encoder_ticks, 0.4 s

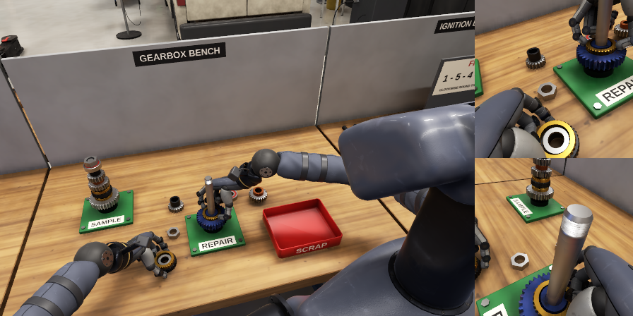R joints 67 18 -76 87 65 -50 45, 551 108 900, -23 41 -88, 86 50 0, 30, tips 16 16 111, 16 78 112, 6 44 72, -10 40 64, -21 39 57. L joints 49 75 -69 108 95 -33 13, 482 259 856, -13 -45 -88, -96 29 0, 38, tips 14 -11 124, 14 -81 125, 7 -45 62, -10 -43 56, -22 -42 51. Torso joints 665. Camera -64 255 1572, 75 -28 -61, -37 -93 -2
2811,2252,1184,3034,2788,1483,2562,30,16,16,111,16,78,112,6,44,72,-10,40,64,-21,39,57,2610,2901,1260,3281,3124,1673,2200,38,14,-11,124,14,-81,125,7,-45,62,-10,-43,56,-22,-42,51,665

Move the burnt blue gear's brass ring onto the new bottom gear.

2808,2250,1180,3029,2787,1483,2560,15,15,22,110,16,72,111,6,44,67,-10,40,59,-21,40,54,2627,2911,1274,3296,3128,1647,2216,50,14,-3,124,15,-91,125,7,-44,70,-10,-40,62,-21,-40,54,665
